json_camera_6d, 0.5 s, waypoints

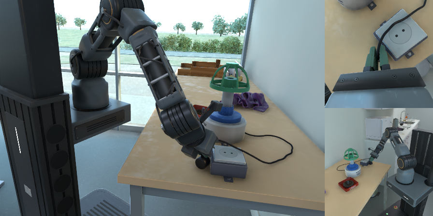R 120 117 649, 43 49 76, 77 24 -59, 8. Base. Camera 382, 4 -94 -33
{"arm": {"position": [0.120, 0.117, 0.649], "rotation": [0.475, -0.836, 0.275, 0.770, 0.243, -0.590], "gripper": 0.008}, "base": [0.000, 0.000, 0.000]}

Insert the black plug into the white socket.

{"arm": {"position": [0.105, 0.115, 0.651], "rotation": [0.475, -0.836, 0.276, 0.770, 0.243, -0.590], "gripper": 0.007}, "base": [0.000, 0.000, 0.000]}
